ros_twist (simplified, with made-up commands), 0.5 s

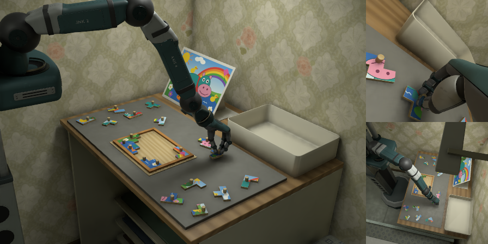R 661 -164 44, -1 -9 -100, 99 -16 0, 4, tips 15 37 125, 22 57 125, 4 55 126. Camera -152 -1271 850, 46 77 -45, 86 -50 2

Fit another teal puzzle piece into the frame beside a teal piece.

twist: {linear: {x: 0.001, y: -0.002, z: 0.022}, angular: {x: 0.10, y: -0.02, z: -0.15}}
gripper: {position: 0.000}
thumb: {thumb_x: 0.000, thumb_y: 0.000, thumb_z: 0.000}
index: {index_x: 0.000, index_y: 0.000, index_z: 0.000}
middle: {middle_x: 0.000, middle_y: -0.003, middle_z: 0.000}
